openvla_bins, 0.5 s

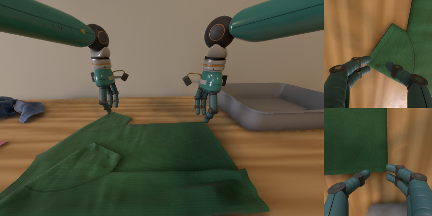R 145 22 395, 0 89 45, -6 -45 89, 32, tips 0 -25 145, 12 24 146, -12 24 147. L -204 -6 456, 0 89 45, 5 45 -89, 31, tips 0 24 145, 12 -23 146, -12 -23 147. Base. Head -3 27. Camera 247, 0 -89 -45

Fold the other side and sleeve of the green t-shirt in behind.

128 134 131 128 128 128 65 128 128 128 128 128 128 128 128 128 126 134 131 128 128 128 63 128 128 128 128 128 128 128 128 128 128 128 128 128 128
